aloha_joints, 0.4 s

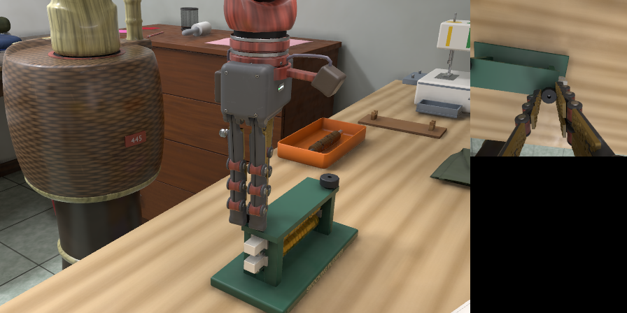R joints 18 45 20 58 0 56 146, 747 -228 115, -1 0 -100, 28 -96 0, 25. Torso joints 250. Camera 1055 -620 383, -61 70 -38, 75 66 1
[0.308, 0.793, 0.355, 1.011, -0.002, 0.982, 2.551, 0.19, 0.250]

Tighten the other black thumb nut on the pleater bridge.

[0.309, 0.796, 0.355, 1.009, 0.001, 0.984, 2.867, 0.27, 0.250]
